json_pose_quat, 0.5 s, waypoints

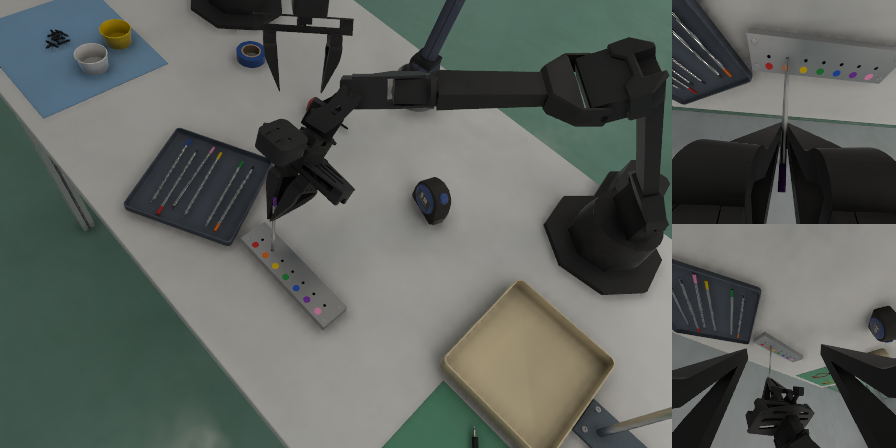R 307 -72 170, 41 40 -82, -70 71 -1, 66. L 495 46 125, 62 -5 -78, 8 100 0, 3. Camera 785 295 713, -48 -25 -84, -63 77 14
{"right": {"position": [0.307, -0.072, 0.170], "rotation": [0.282, -0.364, 0.881, 0.112], "gripper": 0.066}, "left": {"position": [0.495, 0.046, 0.125], "rotation": [0.332, 0.037, 0.943, -0.015], "gripper": 0.003}}

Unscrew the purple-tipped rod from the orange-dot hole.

{"right": {"rotation": [0.281, -0.364, 0.881, 0.112]}, "left": {"position": [0.494, 0.047, 0.126], "rotation": [0.339, -0.110, 0.934, 0.041], "gripper": 0.018}}
